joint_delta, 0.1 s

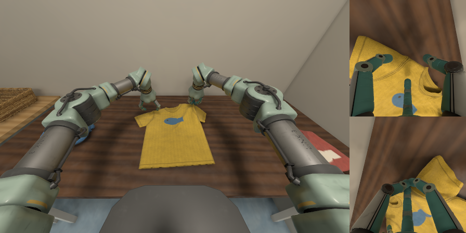R joints 94 11 -95 46 -122 84 13, 745 -122 879, 38 0 -92, -92 0 -38, 0, tips 0 -2 146, 6 5 148, -8 3 148. L joints 90 17 -88 55 -131 89 13, 729 151 863, 37 0 -93, 93 0 37, 74, tips 0 45 147, 39 -23 147, -39 -23 147. Torso joints 252. Base. Head 0 40. Camera 113 0 1297, 76 0 -65, 0 -100 0

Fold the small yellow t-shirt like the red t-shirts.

R500500500500500500500555t500531474i461477458m540478458 L494492500481504496491501t500500499i500500500m500500500 B500500500
